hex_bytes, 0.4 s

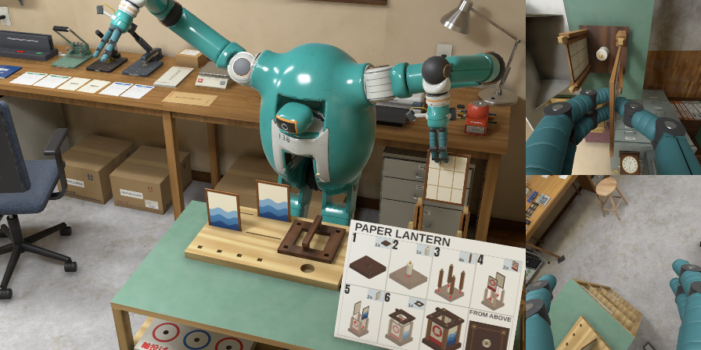R -499 696 1894, -51 75 -42, -33 28 90, 126, tips 0 -75 146, 12 74 147, -12 74 147. L 448 868 1541, 13 98 -14, 40 7 91, 0, tips 0 8 145, 12 -8 146, -12 -7 146. Base. Camera 1221, -1 51 86, 100 3 0

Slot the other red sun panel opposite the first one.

80080080080080080000080080080080080080080080080081B80988B800800800FFF800800800800800800800800800800800800
